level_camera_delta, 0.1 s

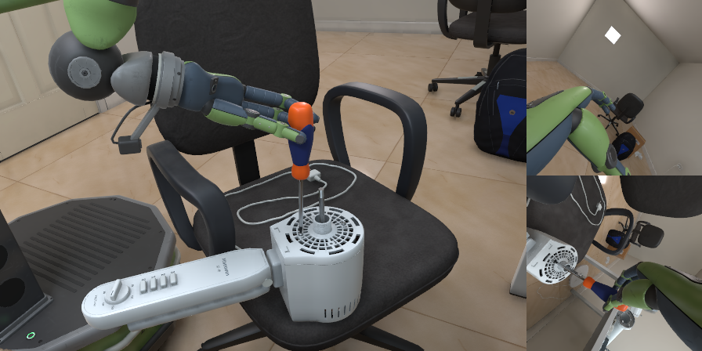R 18 225 477, 87 31 -38, 33 21 92, 21, tips 25 47 145, 22 88 145, 5 80 147. L -295 -27 1282, 96 27 -11, -15 12 -98, 118, tips 15 27 141, 23 -110 144, 6 -110 144. Camera 987, -5 52 86, 100 10 0

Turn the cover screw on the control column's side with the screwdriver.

R505508501498457503485t503539486i501475497m501483495 L500500500500500500500
